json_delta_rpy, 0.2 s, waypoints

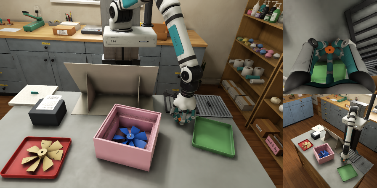R 608 272 22, 0 0 -100, -2 100 0, 24, tips 0 -21 146, 20 -6 146, 11 16 146, -12 16 146, -20 -7 146. Base. Camera 1216 -32 599, -82 13 -56, 13 99 5

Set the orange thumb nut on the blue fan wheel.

{"arm": {"position": {"x": 1.8, "y": 1.1, "z": 114.8}, "rotation": {"roll": -0.3, "pitch": 0.1, "yaw": 4.9}, "grip": 0.06, "thumb": {"thumb_x": 0.0, "thumb_y": 8.3, "thumb_z": -3.8}, "index": {"index_x": -11.2, "index_y": 3.6, "index_z": -5.4}, "middle": {"middle_x": -6.7, "middle_y": -9.6, "middle_z": -6.0}, "ring": {"ring_x": 6.8, "ring_y": -9.7, "ring_z": -5.9}, "little": {"little_x": 11.3, "little_y": 4.0, "little_z": -5.5}}, "base": {"forward": -0.2, "left": -0.7, "turn_left": 0.0}}
